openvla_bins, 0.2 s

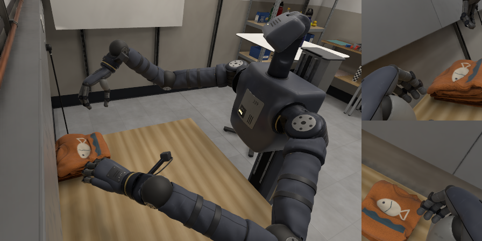R -311 -59 836, 0 96 29, -84 16 -51, 44, tips 15 16 125, 21 75 126, 4 75 125, -12 76 122, -27 78 109. L -225 161 654, -51 39 77, 75 64 17, 43, tips 15 -18 124, 21 -76 125, 4 -76 125, -13 -76 121, -27 -78 110. Base. Camera 637, 11 -83 -55

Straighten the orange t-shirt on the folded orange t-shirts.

132 132 132 123 123 135 93 128 131 128 128 126 128 128 127 128 128 128 128 128 128 128 134 113 139 128 117 108 101 128 133 129 128 126 128 128 127 128 128 128 128 128 128 128 128 128 128
